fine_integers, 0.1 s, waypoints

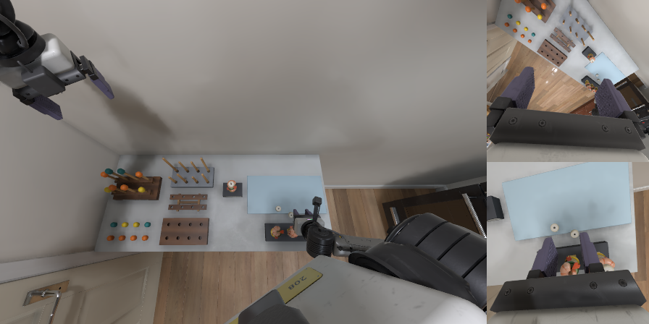R 144 -257 194, 46 -27 -85, -50 -87 0, 36. L 593 134 637, 0 0 -100, 0 -100 0, 94. Base. Head -30 69. Camera 208 -28 926, 31 -18 -93, -50 -86 0
14377,-25725,19384,27861,-7420,8055,3634,59292,13365,63686,-31412,-9,-7,9400,0,0,0,-5262,11998

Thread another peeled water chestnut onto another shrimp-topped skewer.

19622,-24308,13748,28708,-7628,6030,3634,59280,13323,63670,-31417,-6,7,9400,46,-24,6,-5127,11934
